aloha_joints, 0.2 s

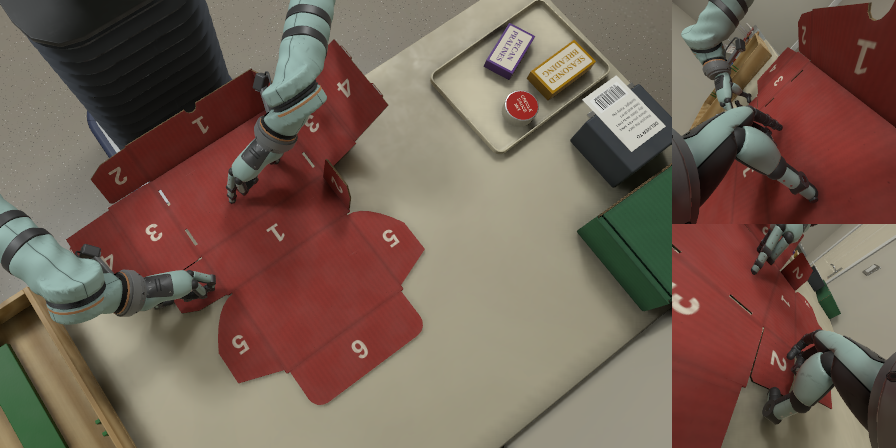R joints 45 29 -25 60 94 -71 -46, 595 -179 1, 16 4 -99, 34 94 10, 30, tips 12 10 91, 13 68 91, 5 37 62. L joints 47 21 -40 77 88 -78 -19, 494 11 11, 1 -1 -100, -16 99 -1, 61, tips 13 12 103, 13 -86 104, 5 -37 62. Torso joints 277. Base. Camera 863 -96 966, -23 17 -96, 59 81 1
[0.817, 0.370, -0.696, 1.351, 1.535, -1.361, -0.326, 0.76, 0.013, 0.012, 0.103, 0.013, -0.086, 0.104, 0.005, -0.037, 0.062, 0.794, 0.512, -0.435, 1.041, 1.646, -1.238, -0.795, 0.37, 0.012, 0.010, 0.091, 0.013, 0.068, 0.091, 0.005, 0.037, 0.062, 0.277, 0.000, 0.000, 0.000]

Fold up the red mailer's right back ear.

[0.814, 0.364, -0.702, 1.329, 1.528, -1.359, -0.340, 0.57, 0.014, 0.003, 0.106, 0.014, -0.074, 0.107, 0.005, -0.037, 0.062, 0.799, 0.505, -0.437, 1.032, 1.645, -1.234, -0.798, 0.36, 0.013, 0.011, 0.090, 0.013, 0.068, 0.091, 0.005, 0.037, 0.063, 0.276, 0.000, 0.000, 0.000]
